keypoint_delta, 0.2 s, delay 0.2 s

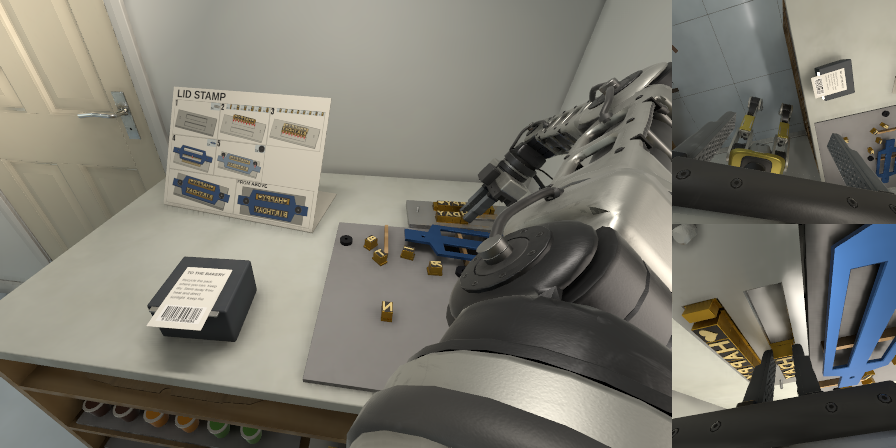R 306 380 581, -50 87 6, -12 0 -99, 21. L -271 3 155, 0 100 0, 58 0 82, 110. Base. Head -55 35. Camera 1279, 0 58 82, 100 0 0

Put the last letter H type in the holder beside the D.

R498504498499500493501500511 L500500500 B500500500
